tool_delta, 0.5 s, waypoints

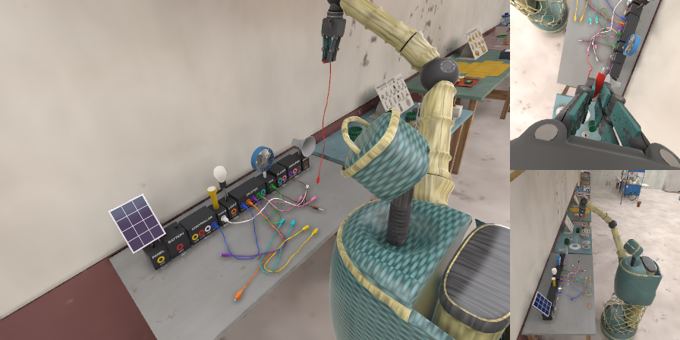R 278 291 1306, -14 99 4, -65 -12 75, 12. Base. Camera 976, -7 52 85, 99 14 0

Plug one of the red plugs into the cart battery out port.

R705528513506499481488 B500500500
